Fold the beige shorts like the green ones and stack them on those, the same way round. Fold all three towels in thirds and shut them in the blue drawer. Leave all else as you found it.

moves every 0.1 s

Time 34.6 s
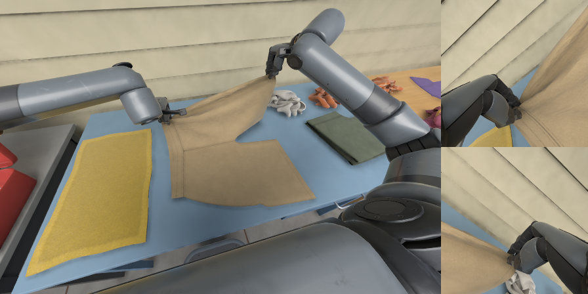C552 R546569396494597525475474593000t518537623i524551625m506548623r487548621e608567298 L446599363494597524525525406001t515465624i524447625m506448625r487452621e386539273 E486552

R508487468505499502500 L502494488505499502500i498519491
R506492477503500501500 L502496492504500501500
R504496489501500500500 L501498496
hold
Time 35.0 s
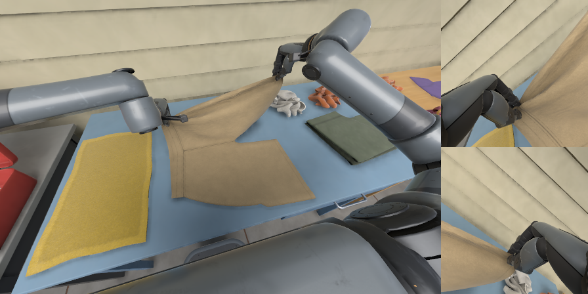C552 R548566386492595531475468592000t518537623i524551625m506548623r487548621e614567289 L446597359492595530524531408001t515465624i524447625m506448625r487452621e384538271 E486552

R500500500500500500500
R500500500
hold
hold
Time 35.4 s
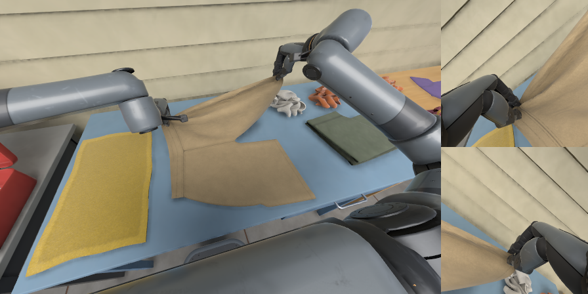C552 R548566386492595531475468592000t518537623i524551625m506548623r487548621e614567289 L446597359492595530524531408001t515465624i524447625m506448625r487452621e385538271 E486552

hold
hold
hold
B493500500
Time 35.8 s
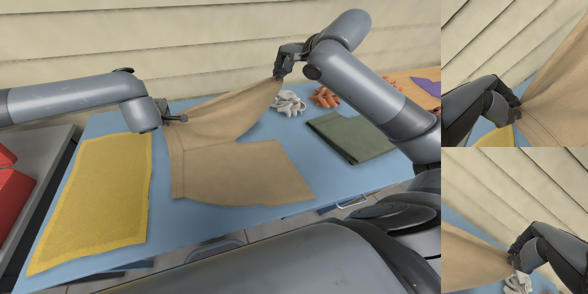C552 R548566386492595531475468592000t518537623i524551625m506548623r487548621e614567289 L446597359492595530524531408001t515465624i524447625m506448625r487452621e385538271 E486552

B479500500
B464500500
B453500499
B448500499
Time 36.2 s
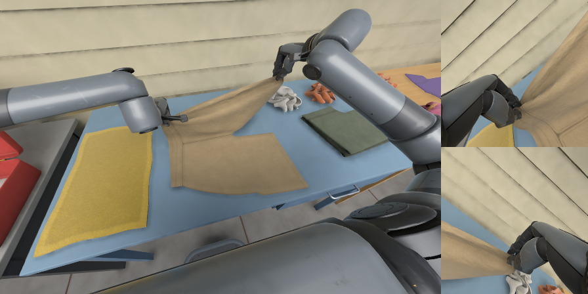C552 R548566386492595530475469592000t518537623i524551625m506548623r487548621e614567288 L447597359492595530524530408001t515465624i524447625m506448625r487452621e385538270 E486552

B449500499
B458500499
B471500500
B488500500
